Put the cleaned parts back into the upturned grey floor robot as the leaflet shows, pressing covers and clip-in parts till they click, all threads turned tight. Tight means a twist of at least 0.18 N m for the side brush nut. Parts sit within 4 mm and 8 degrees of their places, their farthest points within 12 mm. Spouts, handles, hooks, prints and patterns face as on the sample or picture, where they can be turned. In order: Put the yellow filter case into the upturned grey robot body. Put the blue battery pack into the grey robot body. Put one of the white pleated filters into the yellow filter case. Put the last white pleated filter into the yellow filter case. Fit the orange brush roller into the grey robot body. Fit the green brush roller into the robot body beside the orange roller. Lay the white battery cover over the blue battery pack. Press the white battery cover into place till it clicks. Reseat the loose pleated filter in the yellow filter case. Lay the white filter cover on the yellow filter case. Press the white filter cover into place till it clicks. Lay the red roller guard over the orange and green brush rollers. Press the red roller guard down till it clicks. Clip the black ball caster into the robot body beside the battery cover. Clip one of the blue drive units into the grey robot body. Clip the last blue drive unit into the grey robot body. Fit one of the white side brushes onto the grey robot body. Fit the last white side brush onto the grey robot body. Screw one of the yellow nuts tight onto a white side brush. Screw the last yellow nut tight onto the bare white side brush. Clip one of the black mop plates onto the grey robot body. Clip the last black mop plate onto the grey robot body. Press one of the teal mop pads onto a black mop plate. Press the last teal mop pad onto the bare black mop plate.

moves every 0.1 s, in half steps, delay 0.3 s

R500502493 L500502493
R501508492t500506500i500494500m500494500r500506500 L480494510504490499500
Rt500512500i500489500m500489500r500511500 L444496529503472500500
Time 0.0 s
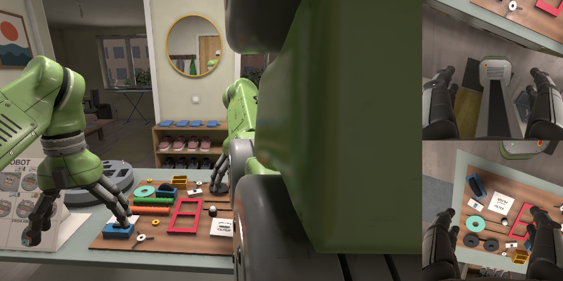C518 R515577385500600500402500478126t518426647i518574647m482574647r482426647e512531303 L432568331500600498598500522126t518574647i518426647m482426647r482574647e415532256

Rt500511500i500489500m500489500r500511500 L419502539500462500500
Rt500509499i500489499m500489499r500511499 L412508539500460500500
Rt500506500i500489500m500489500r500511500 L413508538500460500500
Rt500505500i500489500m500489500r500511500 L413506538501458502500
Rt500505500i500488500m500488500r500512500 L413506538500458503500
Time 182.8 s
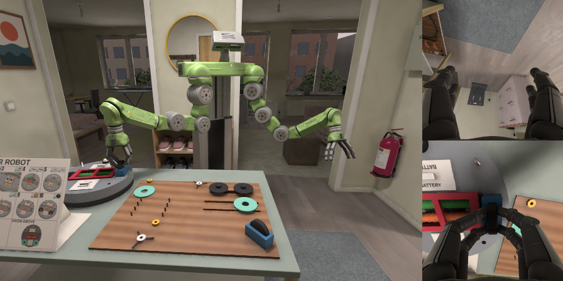C518 R394597469500600500600500508012t519486646i518514647m482514646r482486646e449561512 L683617515507590457599500517126t518574647i518426647m482426647r482574647e615597567

R496508495
R496522495
R498536497
R498540497
R498538497
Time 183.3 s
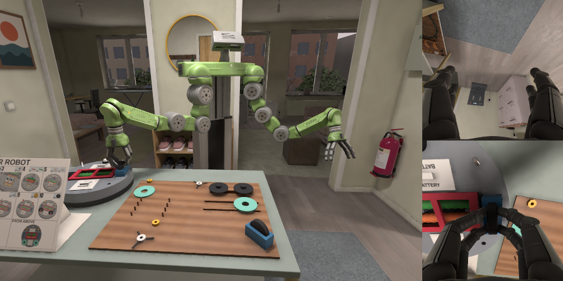C518 R394598469500600500600500508012t519486646i518514647m482514646r482486646e449562512 L683617515507590457599500517126t518574647i518426647m482426647r482574647e615597567

R498534497
R498530497
R499538496
R498546494
R498546494
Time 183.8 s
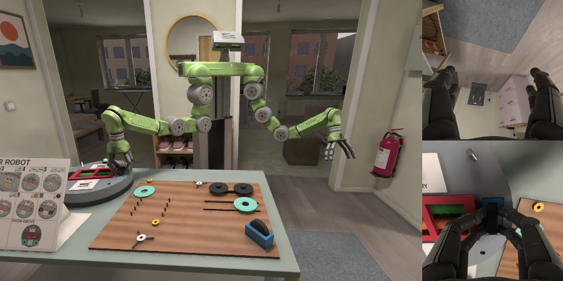C518 R393605469500600500600500508012t519486646i518514646m482514646r482486646e450567512 L683618515507590457599500517126t518574647i518426647m482426647r482574647e615597567

hold
R498532497
R498518497
R498506497
R499496496
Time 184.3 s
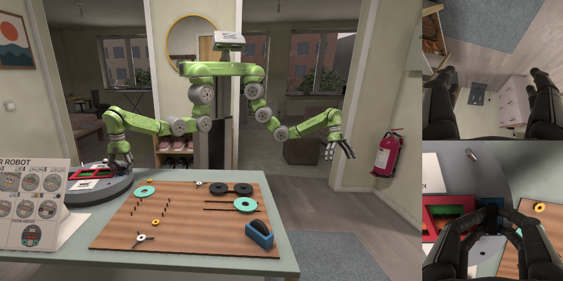C518 R394606469499600499600501508012t519486646i518514646m482514645r482486646e449569512 L684618516507590457599500517126t518574647i518426647m482426647r482574647e615597567

R499494496
hold
hold
Rt500512495i500481492m500483493r500517493
Rt500504499i500494498m500494498r500506498
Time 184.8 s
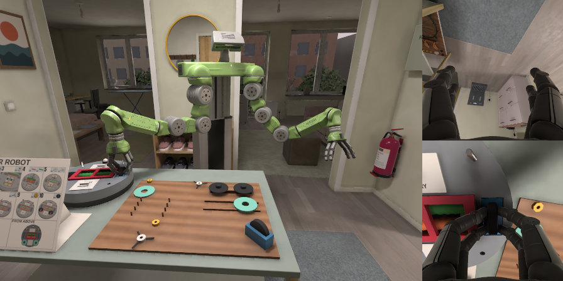C518 R394605469501600500600499508012t519486646i518514646m482514646r482486646e449567512 L683617515507590457599500517126t518574647i518426647m482426647r482574647e615597567

Rt500499500i500501500m500501500r500499500
Ri500501500m500501500
Rt500499499i500502499m500502499r500499499
Rt500498499i500502499m500502499r500498499
Rt500495500i500506500m500505500r500495500
Rt500494500i500506500m500505501r500494500
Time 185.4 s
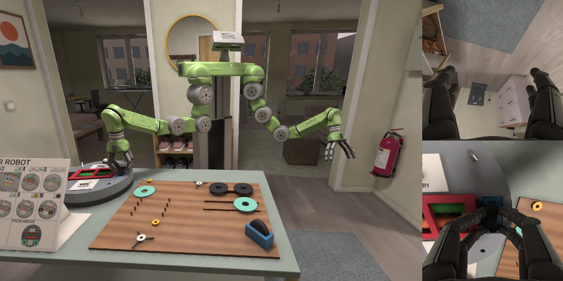C518 R394604469500600500600500508016t519484647i518516647m482516646r482484647e450567512 L683617515507590457599500517126t518574647i518426647m482426647r482574647e615597567

hold
Rm500503500
R498502497m500502500
R498484497
R498464497
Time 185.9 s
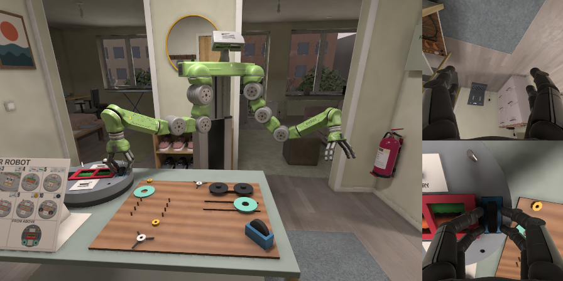C518 R394604469500600500600500508029t519477646i518522646m482521647r482478646e449566512 L683617515507590457599500517126t518574647i518426647m482426647r482574647e615597567

R498458497
R496464495
R496480495
hold
hold
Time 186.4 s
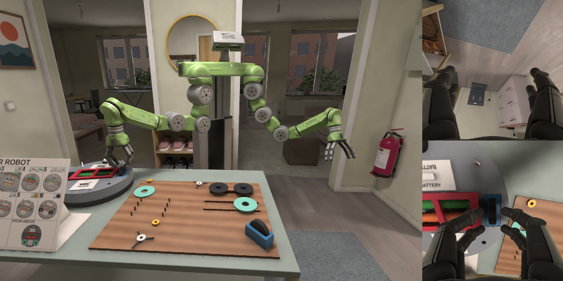C518 R394596469500600500600500508029t519477646i518522646m482522646r482477646e449561512 L683617515507590457599500517126t518574647i518426647m482426647r482574647e615597567

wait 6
R496500498e507486512 L500498497e503492508
R496486498e507472512 L500484497e503478508
R498472497e508458511 L499470498e503466508
R496464495e508452511 L498462497e503462508
R496468495e508454511 L498466497e503462508
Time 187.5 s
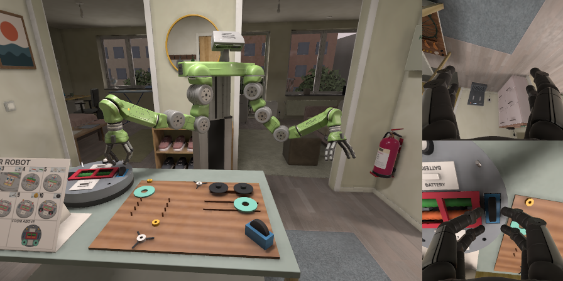C518 R393594469500600500600500508029t519477646i518522646m482522646r482477646e449558512 L683617515507590457599500517126t518574647i518426647m482426647r482574647e615596567

R499480496e510466513 L500478497e503470508
R499496496
hold
hold
hold
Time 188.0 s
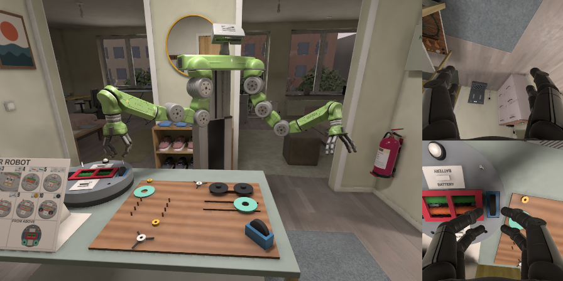C518 R393584469500600500600500508029t519477646i518522646m482522646r482477646e449549512 L683608515507590457599500517126t518574647i518426647m482426647r482574647e615587567

hold
B500500502
B500499511
B501498525
B502497539
